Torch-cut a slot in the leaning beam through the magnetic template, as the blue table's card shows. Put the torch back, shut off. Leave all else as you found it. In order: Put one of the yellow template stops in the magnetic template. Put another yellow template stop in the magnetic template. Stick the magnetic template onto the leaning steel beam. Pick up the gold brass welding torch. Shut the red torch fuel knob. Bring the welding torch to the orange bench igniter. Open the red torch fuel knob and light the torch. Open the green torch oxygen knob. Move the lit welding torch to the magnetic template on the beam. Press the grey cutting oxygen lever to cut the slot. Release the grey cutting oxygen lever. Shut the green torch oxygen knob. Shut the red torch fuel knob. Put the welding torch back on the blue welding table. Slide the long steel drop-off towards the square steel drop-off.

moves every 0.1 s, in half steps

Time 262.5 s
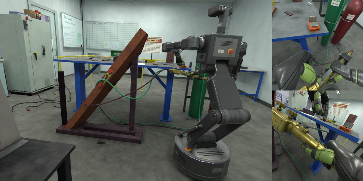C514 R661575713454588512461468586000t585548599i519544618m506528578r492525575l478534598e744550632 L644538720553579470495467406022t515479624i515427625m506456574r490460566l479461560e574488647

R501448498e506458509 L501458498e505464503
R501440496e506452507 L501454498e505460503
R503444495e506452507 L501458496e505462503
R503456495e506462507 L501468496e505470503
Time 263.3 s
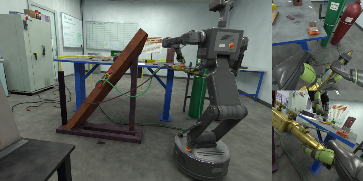C514 R661564713454588512461467586000t585548599i519544618m506528578r492525575l478534598e744540631 L644528720553579470495468406022t515479624i515427625m506456574r490460566l479461560e574477647

Re504496509
Re506494509
Re506494509
Re506494509
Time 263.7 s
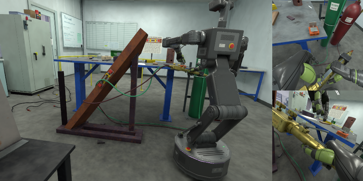C514 R660564713454588512461467586000t585548599i519544618m506528578r492525575l478534598e744540631 L644528720553579470495468406022t515479624i515427625m506456574r490460566l479461560e574477647

Re504496509 B498502503
Re504496509 B494509511
R501484494e504496507 B489518523
Re504494507 B482526535
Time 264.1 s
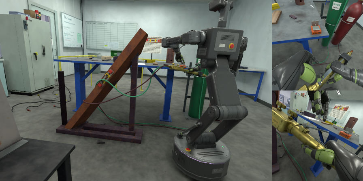C514 R657565711453588511459468585000t585548599i519544618m506528578r492525575l478534598e739540630 L640528718553580471497467406022t515479624i515427625m506456574r490460566l479461560e568477640

R489482488499498506500e504494509 B476533545
Re505494511 B471541554
Re505494511 B467546562
R501484496e503494514 B464549567
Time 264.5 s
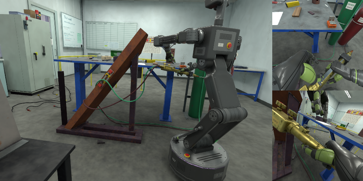C514 R619564689452587503446467577000t585548599i519544618m506528578r492525575l478534598e717540625 L601528693558579481513468406022t515479624i515427625m506456574r490460566l479461560e546477607

Re503494514 B461552572
Re501494512 B460553573
Re498494511 B460554574
Re498494511 B460554574
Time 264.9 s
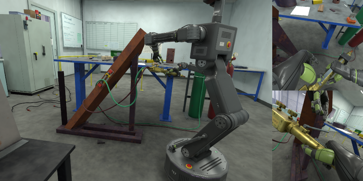C514 R579564653452588492430467563000t585548599i519544618m506528578r492525575l478534598e688540612 L560528653561579494533468412022t515479624i515427625m506456574r490460566l479461560e526477557

R503486497499498506500e498496511 B463551570
Re498496511 B466546563
R509488502e496494511 B469542557
Re496494511 B474536548
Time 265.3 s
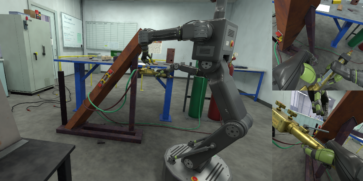C514 R550564613454588485419466548000t585548599i519544618m506528579r492525575l478534598e666540594 L532528609561579506550468420022t515479624i515427625m506456574r490460566l479461560e517477510

Re494494512 B480529539
Re494494510 B486521528
Re494494512 B492512517
Re494494512
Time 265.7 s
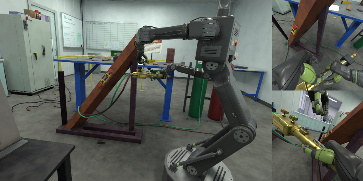C514 R539564593456588481415466541000t586549597i519547618m506529583r492525578l478534598e656540585 L522528588560579512557468425022t515479624i515427625m506456574r490460566l479461560e516477488

Re494494512
Rm500500495r500501494e496494511
Rt494513496i501495498e496494511
Re496494511
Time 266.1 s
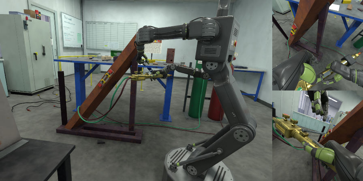C514 R540564595456588480415466541000t588554592i518547619m505529586r491525580l479534598e656540585 L522528589560579511557467425022t515479624i515427625m506456574r490460566l479461560e516477488

Rt494511497m501500493e497494513
Re495492514
Re495492514
Re495492514
